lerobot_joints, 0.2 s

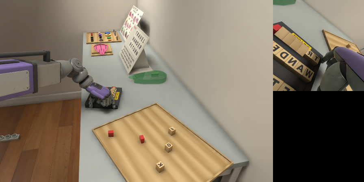R joints -31 74 86 -39 -65 83, 612 222 840, 0 -1 -100, 79 -61 1, 66, tips 13 -14 121, 13 97 120, 6 37 87, -8 32 78, -19 32 70. Torso joints 696. Base. Camera 329 -473 1385, 47 70 -53, 83 -55 1
{"j1.pos": -31.0, "j2.pos": 73.9, "j3.pos": 86.0, "j4.pos": -38.8, "j5.pos": -64.6, "j6.pos": 82.7, "grip.pos": 70, "thumb_x.pos": 12.6, "thumb_y.pos": -13.6, "thumb_z.pos": 121.1, "index_x.pos": 13.4, "index_y.pos": 97.4, "index_z.pos": 119.7, "middle_x.pos": 6.1, "middle_y.pos": 36.5, "middle_z.pos": 87.1, "ring_x.pos": -8.5, "ring_y.pos": 31.6, "ring_z.pos": 77.8, "little_x.pos": -18.5, "little_y.pos": 32.3, "little_z.pos": 69.9, "t1.pos": 696.3, "forward.pos": 0.0, "left.pos": 0.0, "turn_left.pos": 0.0}

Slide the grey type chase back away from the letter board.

{"j1.pos": -31.1, "j2.pos": 74.4, "j3.pos": 97.5, "j4.pos": -37.9, "j5.pos": -64.5, "j6.pos": 81.8, "grip.pos": 54, "thumb_x.pos": 34.6, "thumb_y.pos": -9.7, "thumb_z.pos": 121.2, "index_x.pos": 22.1, "index_y.pos": 94.4, "index_z.pos": 121.6, "middle_x.pos": 6.1, "middle_y.pos": 36.5, "middle_z.pos": 87.1, "ring_x.pos": -8.5, "ring_y.pos": 31.7, "ring_z.pos": 78.3, "little_x.pos": -18.3, "little_y.pos": 32.5, "little_z.pos": 70.3, "t1.pos": 696.3, "forward.pos": 0.1, "left.pos": 0.0, "turn_left.pos": 0.0}
